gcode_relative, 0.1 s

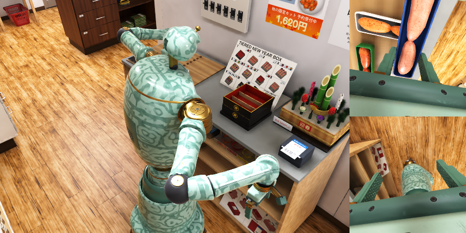R 165 -547 159, 1 0 -100, -94 -34 -1, 110. L 306 583 124, 0 0 -100, -95 -31 0, 45. Base. Camera -333 -994 1112, 29 71 -65, 91 -41 -4

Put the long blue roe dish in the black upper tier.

T2 G91 G1 X8.8 Y-21.2 Z5.3 A0.0 B0.0 C0.0 S37.1
